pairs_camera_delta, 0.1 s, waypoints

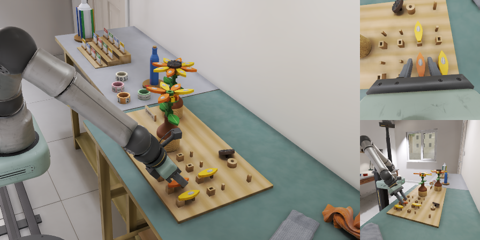R -2 170 1189, 50 53 68, 50 47 -73, 40. Base. Camera 816, 5 -85 -52

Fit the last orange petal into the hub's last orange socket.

position x=+3 y=+8 z=+5 rotation rx=-0.1 ry=+0.5 rz=+0.3 | base forward=+0 left=+0 turn_left=+0.0
